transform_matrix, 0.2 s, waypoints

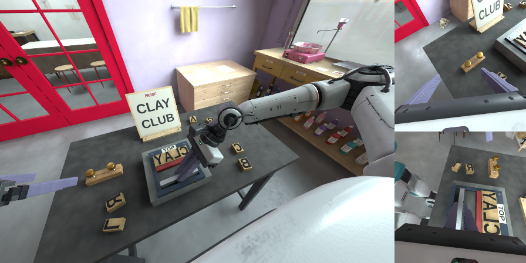R 370 -74 72, 1 62 -79, 100 -1 0, 15. L 490 284 122, 50 -29 -82, -50 -86 0, 128. Base. Camera 144 -35 495, 65 -30 -70, -42 -91 0
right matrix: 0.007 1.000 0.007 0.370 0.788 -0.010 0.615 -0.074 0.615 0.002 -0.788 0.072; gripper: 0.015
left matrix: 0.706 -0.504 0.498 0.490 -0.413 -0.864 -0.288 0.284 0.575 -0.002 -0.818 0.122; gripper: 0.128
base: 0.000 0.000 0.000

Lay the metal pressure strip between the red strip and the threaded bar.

right matrix: 0.007 1.000 0.007 0.369 0.788 -0.010 0.616 -0.074 0.616 0.001 -0.788 0.072; gripper: 0.030
left matrix: 0.706 -0.504 0.498 0.490 -0.413 -0.864 -0.289 0.284 0.575 -0.002 -0.818 0.122
